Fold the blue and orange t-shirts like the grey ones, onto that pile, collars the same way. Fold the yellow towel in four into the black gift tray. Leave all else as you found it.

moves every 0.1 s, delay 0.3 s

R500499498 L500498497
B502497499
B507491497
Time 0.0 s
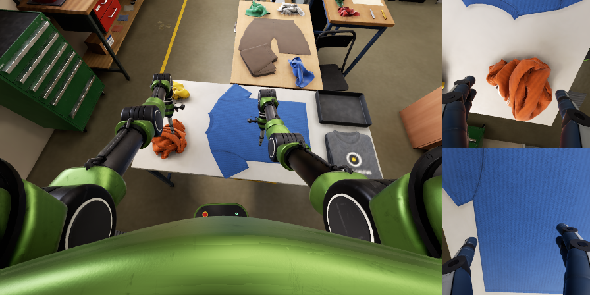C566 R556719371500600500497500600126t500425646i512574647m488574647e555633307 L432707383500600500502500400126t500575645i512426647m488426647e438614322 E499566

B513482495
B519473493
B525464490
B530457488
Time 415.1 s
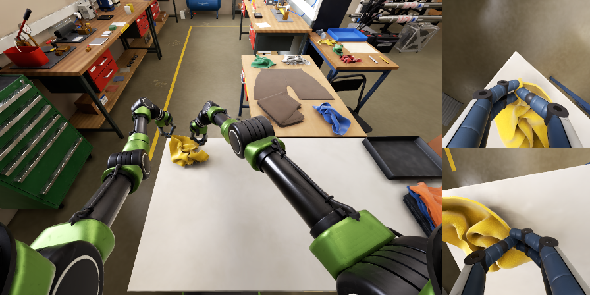C552 R471679400497600500600503495000t500494643i512498643m488502645e521586327 L425680415500600500581500559000t500509645i512497647m488496646e429614320 E500552

R502474496e502482498 L501474498e500470503
R502474497e502482498 L501474498e500470503
R502474497e501481499 L501474498e500471503
R503475496e501482499 L501475498e500472503
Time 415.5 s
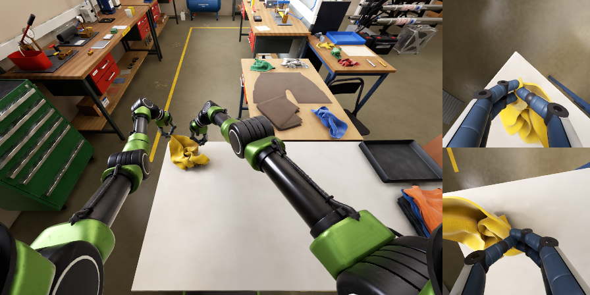C552 R471679400497600500600503495000t500494643i512498643m488502645e520586327 L425680415500600500581500559000t500509645i512497647m488496646e429614320 E500552

R502474496e501482499 L501475498e500471503
R502474496e501482499 L502474498e500471503
R502473496e501481499 L502474498e500471503
R502473496e501480499 L502473498e500471503
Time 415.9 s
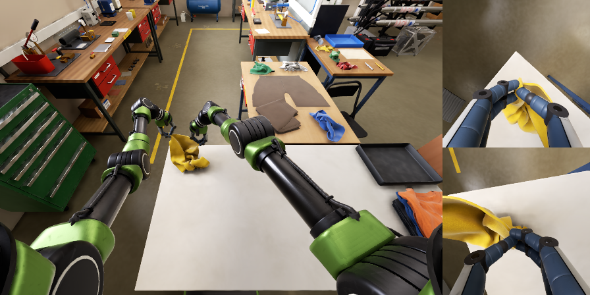C552 R471679400497600500600503495000t500494643i512498643m488502645e521586327 L425679415500600500581500559000t500509645i512497647m488496646e429614320 E500552

R502473496e501480499 L501474498e500471503
R502475496e502485498 L501475498e499470503
R502474496e502483498 L501474498e499470503
R503474496e502483498 L501474498e499470503
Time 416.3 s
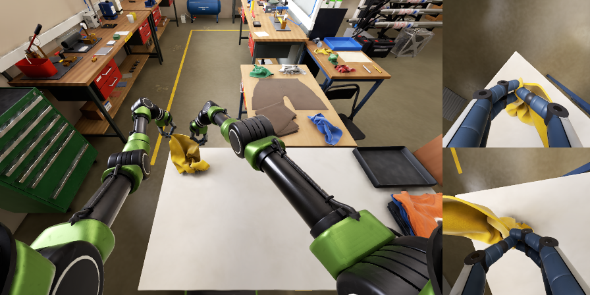C552 R471679400497600500600503495000t500494643i512498643m488502645e520586327 L425679415500600500581500559000t500509645i512497647m488496646e429614320 E500552

R503472497e501480499 L501473498e500470503
R503474496e502482499 L501475497e500470503
R502474496e501483498 L501474497e500470503
R502473496e501481499 L501473497e500470503
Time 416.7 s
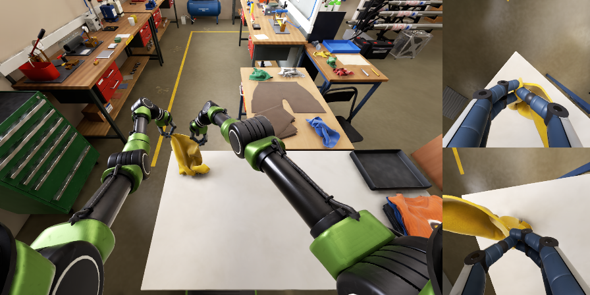C552 R471679400497600500600503495000t500494643i512498643m488502645e521586326 L425679415500600500581500559000t500509645i512497647m488496646e429614320 E500552

R502473496e501482498 L501473498e500469503
R502472496e501480499 L502473498e500469503
R502473496e501481499 L502473498e500469503
R502474496e501482498 L502474498e500469503
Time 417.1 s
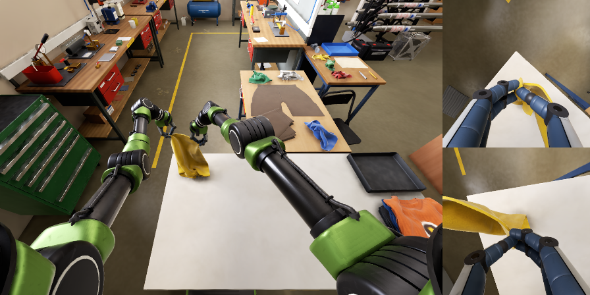C552 R471680400497600500600503495000t500494643i512498643m488502645e521587326 L425680415500600500581500559000t500509645i512497647m488496646e429614320 E500552

R502475496e502484498 L501475498e499469503
R502477496e502490497 L501477498e499469504
R503480496e504503493 L501480498e499469504
R503485495e504507493 L501485497e499475504
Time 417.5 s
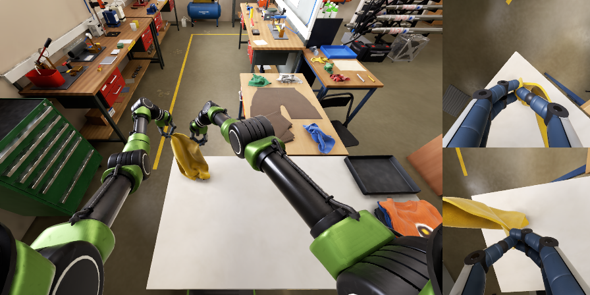C552 R471680400497600500600503495000t500494643i512498643m488502645e521586326 L425680415500600500581500559000t500509645i512497647m488496646e429614320 E500552

Re502507496
hold
hold
hold
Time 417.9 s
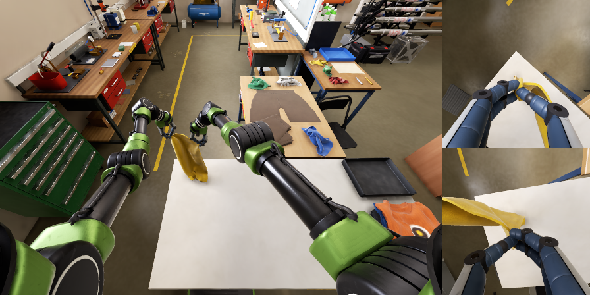C552 R471681400497600500600503495000t500494643i512498643m488502645e521593325 L425681415500600500581500559000t500509644i512497647m488496646e429614320 E500552

hold
hold
hold
hold
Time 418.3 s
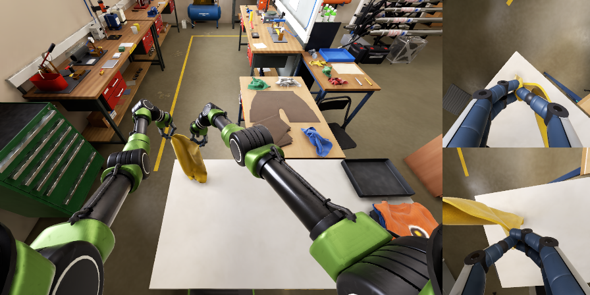C552 R471682400497600500600503495000t500494643i512498643m488502645e521593324 L425682415500600500581500559000t500509644i512497647m488496646e429614320 E500552

hold
L502498498
hold
hold
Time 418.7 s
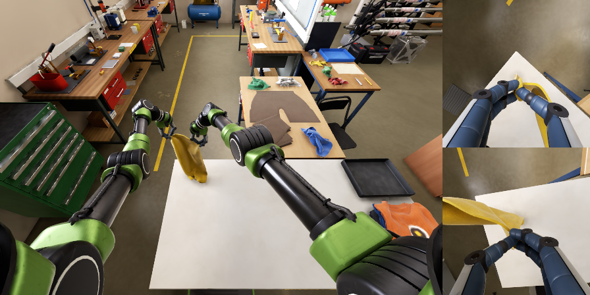C552 R471682400497600500600503495000t500494643i512498643m488502645e521593325 L425682415500600500581500559000t500509644i512497647m488496646e429614320 E500552

hold
hold
hold
hold
hold
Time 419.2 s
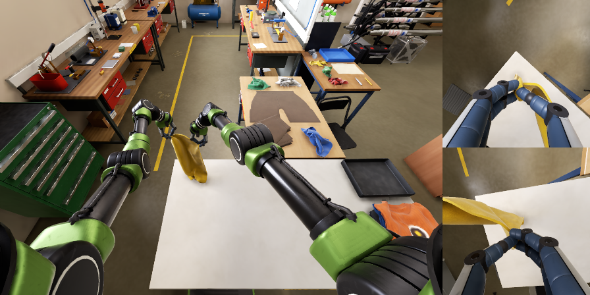C552 R471682400497600500600503495000t500494643i512498643m488502645e521592325 L425682415500600500581500559000t500509644i512497647m488496646e429614320 E500552

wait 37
R502497496e502511497 L502497497501500500500
R503495497501500500500e506535489 L503494495
R507491495502500500500 L505491493502501500500
R512487491503501500500 L506488492503501500500
R514486489 L507487491503501500500
R514485490503502500500 L507487491503501500500
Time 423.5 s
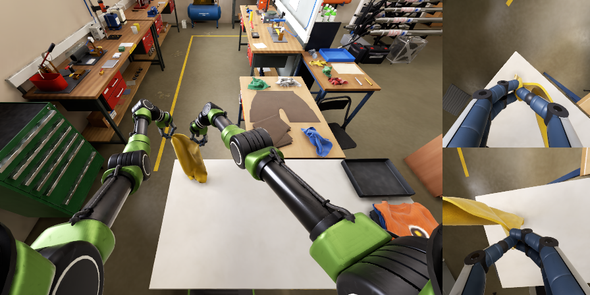C552 R471681401497600500600503495000t500494643i512498643m488502645e522596324 L425681415500600501581500559000t500509644i512497647m488496646e429615319 E500552

R512486493503501500500 L507487491503501500500
R512487494503501500500 L507487491503501500500
R517480492504502499500 L511480488504502501500
R525472488506502499500 L516472482506503501500
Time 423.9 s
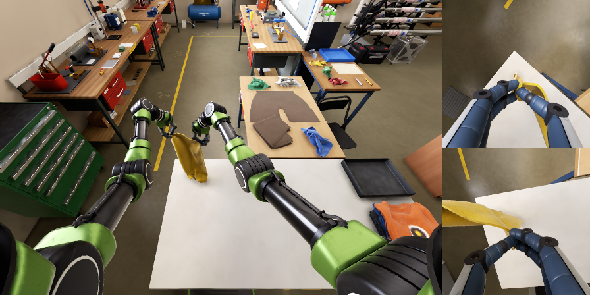C552 R475676399497600504600503493000t500494643i512498643m488502645e527617314 L427677413500600505582497557000t500509644i512497647m488496646e430622315 E500552

R532464484508503499500 L521464476508504501500
R536461481509503499500 L524460472509504500500
R537460481509504499500 L526459471509504500500
R537460482509503499500 L526460472509504500500
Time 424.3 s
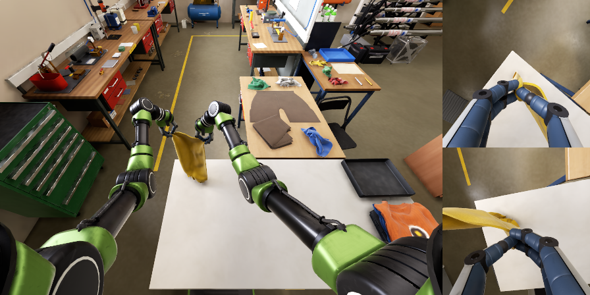C552 R480670396498600509600503492000t500494643i512498643m488502645e530624309 L431670409500600510583495555000t500509644i512497647m488496646e432627310 E500552

R536461482508503499500 L526462473508504501500
R536462483508503499500 L526462473508504501500
R536462482508502500500 L527462472508504501500
R537463481508502500500 L528462472508504501500
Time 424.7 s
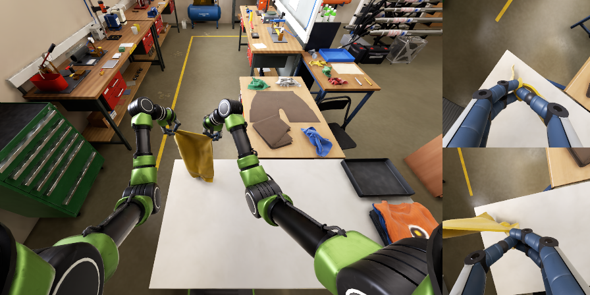C552 R492657391499598520599504488000t500494642i512498643m488502645e535634302 L438657401500598521586489551000t500509644i512497647m488496646e435636302 E500552

R538462480508501500500 L529462471508504501500
R538463479508501500500 L530463470507504502500
R538464479508501500500 L530463470507504502500
R538464479507501500500 L530464471507504502500
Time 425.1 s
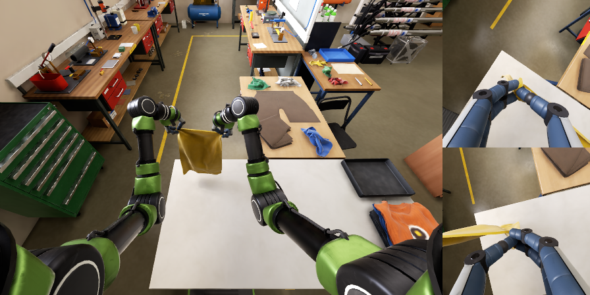C552 R504644386499595530599505486000t500494642i512498643m488502645e540639297 L447645392500595530588486545000t500509644i512497647m488496646e439641296 E500552

R538465478507501500500 L530465471507504501500
R538465478507502499500 L530465471507504501500
R538466478507502499500 L530465471507504502500
R537466478507502500500 L530466471507504502500
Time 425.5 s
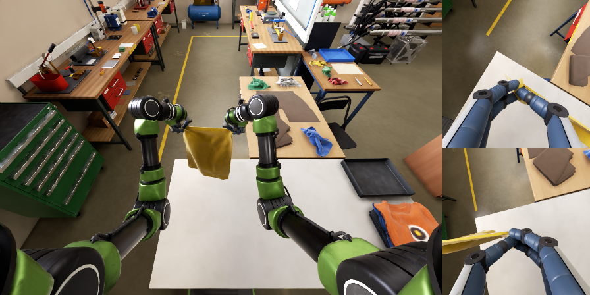C552 R515632380499592538599507486000t500494642i512497643m488502645e545642294 L457633383500592538590484540000t500509644i512497647m488496646e443644293 E500552

R529475483505501500500 L522475478
R517485490 L512485487503501501500
hold
hold
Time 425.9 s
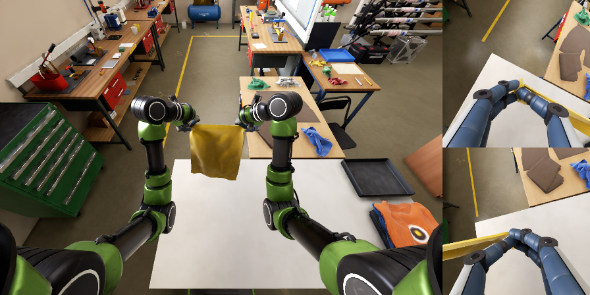C552 R527621373499589546599509485000t500494642i512497643m488502646e550643294 L468621374500589546593482533000t500509644i512497647m488497646e447644291 E500552

hold
hold
hold
hold
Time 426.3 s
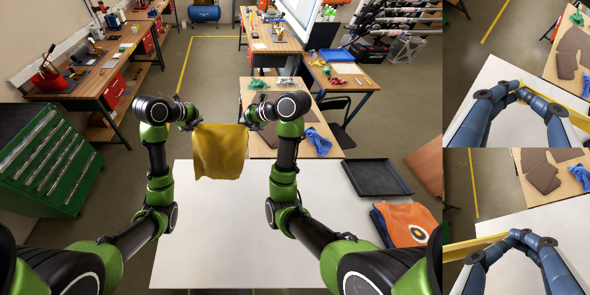C552 R530619371499588547599509485000t500494643i512497643m488502646e551643294 L470619372501588548593482532000t500509644i512498647m488497646e449644291 E500552

hold
hold
R502500500
hold
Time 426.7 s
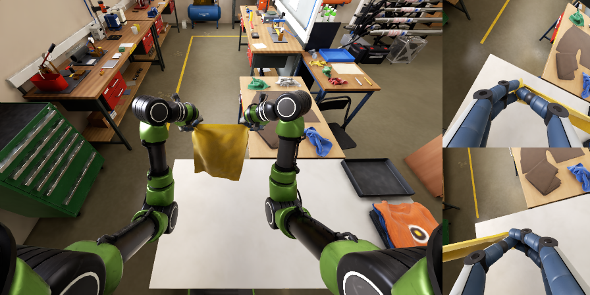C552 R530619371499588547599509485000t500494643i512497643m488502646e551643294 L470619372501588548593482532000t500509644i512498647m488497646e449644291 E500552

hold
hold
hold
hold
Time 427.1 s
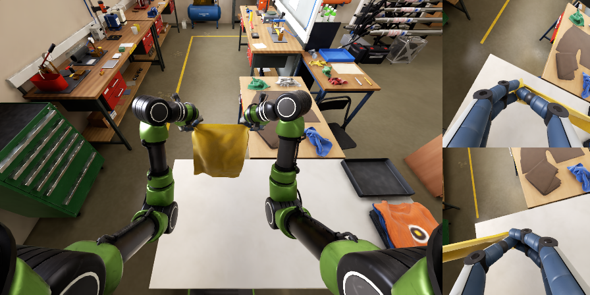C552 R530619371499588547599509485000t500494643i512497643m488502646e551643294 L470619372501588548593482532000t500509644i512498647m488497646e449644291 E500552

hold
hold
hold
hold
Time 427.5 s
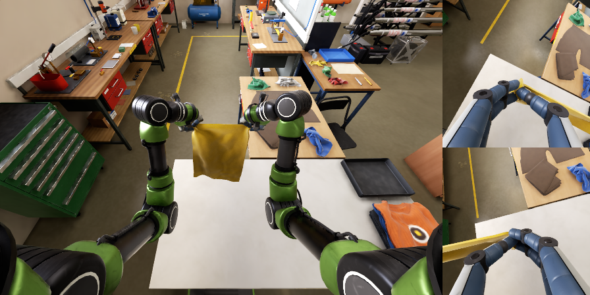C552 R530619371499588547599509485000t500494643i512497643m488502646e551643294 L470619372501588548593482532000t500509644i512498647m488497646e449644291 E500552

hold
hold
hold
hold
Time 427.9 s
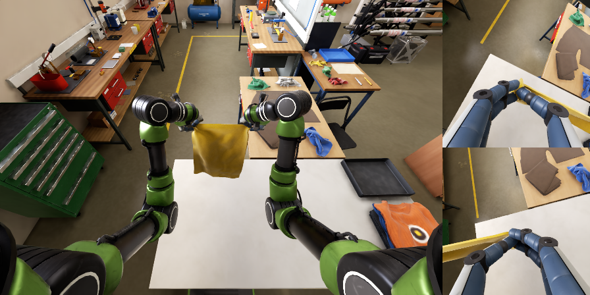C552 R530619371499588547599509485000t500494643i512497643m488502646e551643294 L470619372501588548593482532000t500509644i512498647m488497646e449644291 E500552

hold
hold
hold
hold
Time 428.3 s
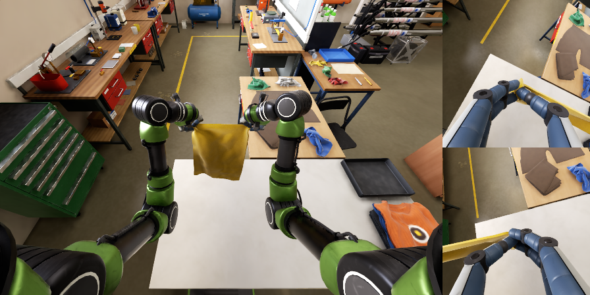C552 R530619371499588547599509485000t500494643i512497643m488502646e551643294 L470619372501588548593482532000t500509644i512498647m488497646e449644291 E500552

hold
hold
hold
hold
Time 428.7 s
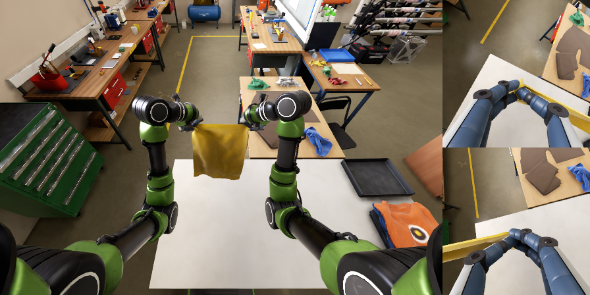C552 R530619371499588547599509485000t500494643i512497643m488502646e551643294 L470619372501588548593482532000t500509644i512498647m488497646e449644291 E500552

hold
hold
hold
hold
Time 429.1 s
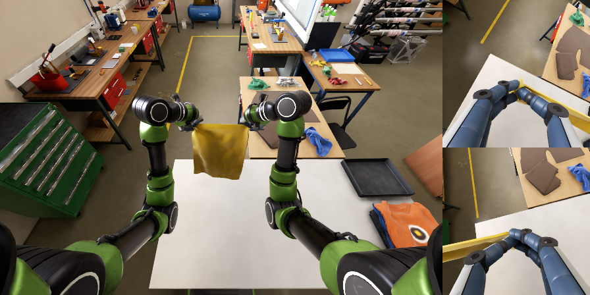C552 R530619371499588547599509485000t500494643i512497643m488502646e551643294 L470619372501588548593482532000t500509644i512498647m488497646e449644291 E500552

hold
hold
hold
hold
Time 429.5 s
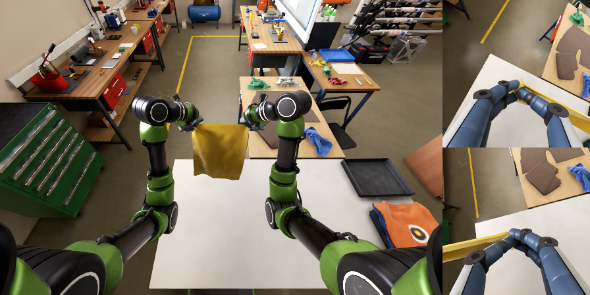C552 R530619371499588547599509485000t500494643i512497643m488502646e551643294 L470619372501588548593482532000t500509644i512498647m488497646e449644291 E500552

hold
hold
hold
hold
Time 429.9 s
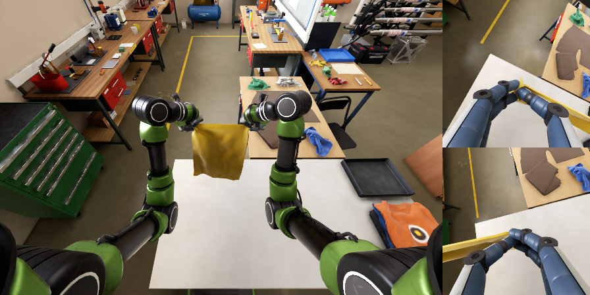C552 R530619371499588547599509485000t500494643i512497643m488502646e551643294 L470619372501588548593482532000t500509644i512498647m488497646e449644291 E500552

hold
hold
hold
hold
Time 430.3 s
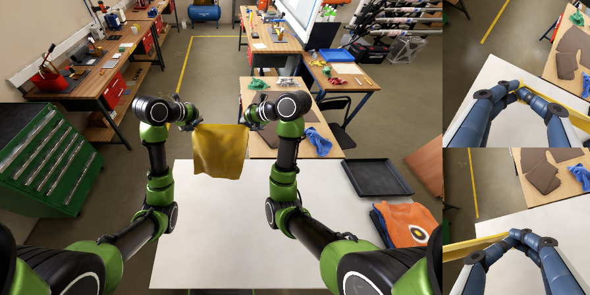C552 R530619371499588547599509485000t500494643i512497643m488502646e551643294 L470619372501588548593482532000t500509644i512498647m488497646e449644291 E500552

hold
hold
hold
hold
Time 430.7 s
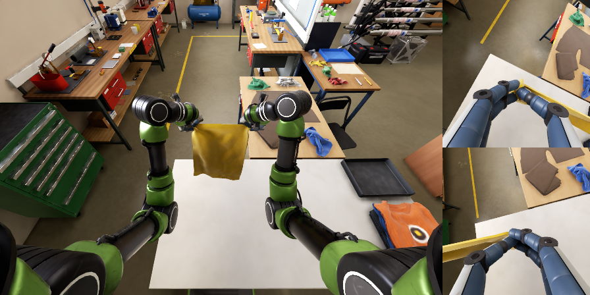C552 R530619371499588547599509485000t500494643i512497643m488502646e551643294 L470619372501588548593482532000t500509644i512498647m488497646e449644291 E500552

hold
hold
hold
hold
hold
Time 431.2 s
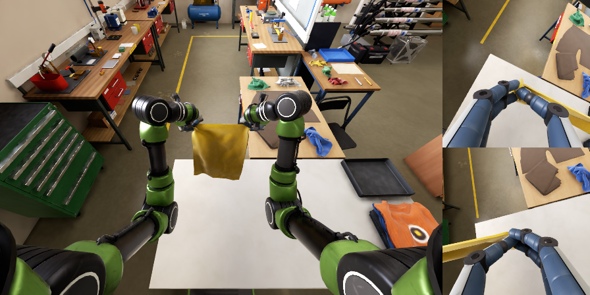C552 R530619371499588547599509485000t500494643i512497643m488502646e551643294 L470619372501588548593482532000t500509644i512498647m488497646e449644291 E500552

hold
hold
hold
hold
hold
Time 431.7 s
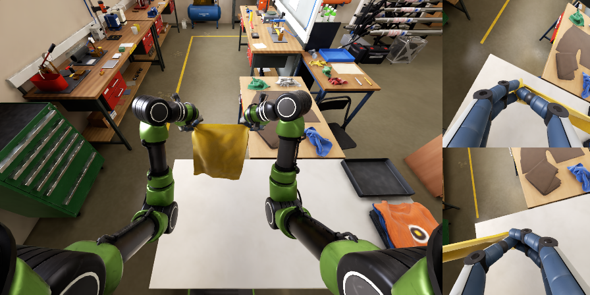C552 R530619371499588547599509485000t500494643i512497643m488502646e551643294 L470619372501588548593482532000t500509644i512498647m488497646e449644291 E500552

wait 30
R509508494500504499500 L508509500500502500500
R516516488500507499500 L520517500500505500500
R522524481500510499500 L528524499500507499500
R523526478500511500500 L531526498500508499500
R520529474500511500500 L529529497500509499500
R516530473500511499500 L525530497500510499500
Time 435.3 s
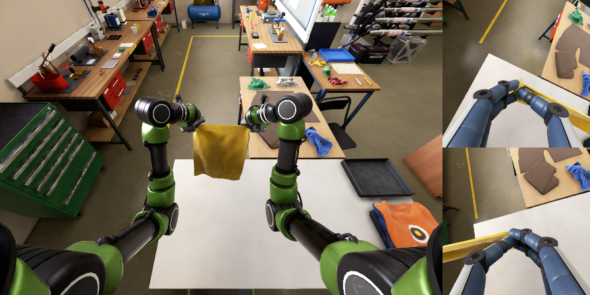C552 R532621370501588547598508483000t500494642i512497643m488502646e552644291 L473621372502588547594482530000t500509644i512498647m488497646e450645290 E500552

R511531471499511499500 L518531497500510499500
R506530470499511499500 L511531497499510499500
R501529468498509499500 L505531493498509500500
R498528466497507500500 L501529489497507500500
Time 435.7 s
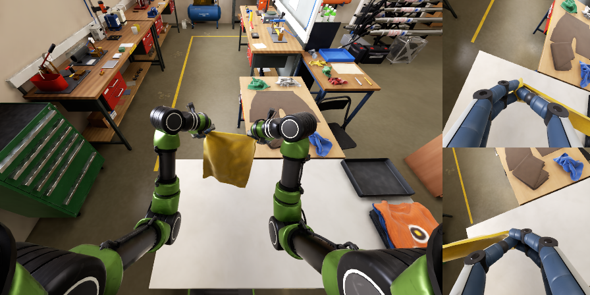C552 R539630362507588547595508471000t500494642i512497643m488502646e553651279 L483630371508588547596481520000t500509644i512497647m488497646e451648284 E500552

R496527465496505501500 L498527482497505501500
R495526465496505501500 L497526477496505501500
R494525464496505501500 L495525473496504501500
R493525464496505501500 L495525470496504501500
